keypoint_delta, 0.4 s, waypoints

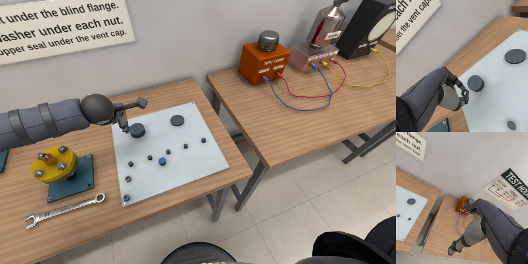R 215 93 397, 0 100 0, -17 0 99, 96, tips 15 -12 123, 21 106 124, 4 106 125, -13 107 122, -28 104 102. L -257 508 414, 0 100 0, 31 0 -95, 6, tips 15 -31 124, 16 -60 125, 7 -45 63, -10 -43 56, -22 -42 51. Camera 602, 0 79 61, 100 0 0

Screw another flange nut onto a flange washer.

R500500500 L392451439507500508495501488t502487496i502512496m500500500r500500500l500500500
